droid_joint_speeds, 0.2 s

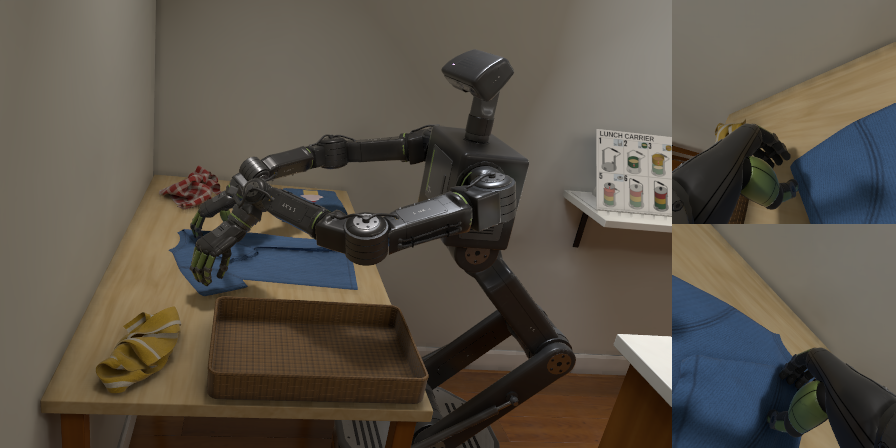R joints 74 22 -81 64 -130 59 -140, 666 -122 18, -1 -5 -100, 99 14 -1, 47, tips 15 16 125, 21 78 125, 4 78 125, -12 78 122, -27 80 109. L joints 74 20 -76 68 37 -82 75, 653 150 48, -1 1 -100, -88 -47 0, 29, tips 15 -25 124, 21 -68 125, 4 -69 125, -12 -69 122, -28 -71 109. Torso joints 342. Base. Camera 600 1413 722, -16 -91 -38, -98 12 13

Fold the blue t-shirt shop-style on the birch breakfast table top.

[0.00, 0.00, 0.00, 0.00, 0.00, 0.00, 0.00, 0.51, 0.000, 0.000, -0.005, 0.000, 0.000, 0.000, 0.000, -0.008, -0.009, 0.000, 0.000, 0.000, 0.000, 0.000, 0.000, 0.00, -0.01, 0.00, -0.04, 0.00, 0.02, -0.02, 0.70, 0.000, 0.000, 0.000, 0.000, 0.000, 0.000, 0.000, 0.000, 0.000, 0.000, 0.000, 0.000, 0.000, 0.000, 0.000, 0.000, 0.000, 0.000, 0.00]
